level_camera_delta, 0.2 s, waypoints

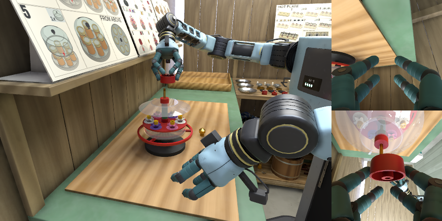R 4 137 704, -1 74 -67, 100 -2 -3, 48, tips 18 -31 131, 19 33 131, -19 14 127, -19 -14 127. L 43 282 339, -54 74 40, -60 0 -80, 24, tips 18 20 131, 19 -20 131, -19 -20 131, -19 21 131. Base. Camera 427, 0 36 93, 100 1 0

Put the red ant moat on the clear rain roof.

R488510484500501501485t500513498i500480496m500500500r500500500 L500500500500500500499t500500500i500500500m500500500r500500500 B500500500
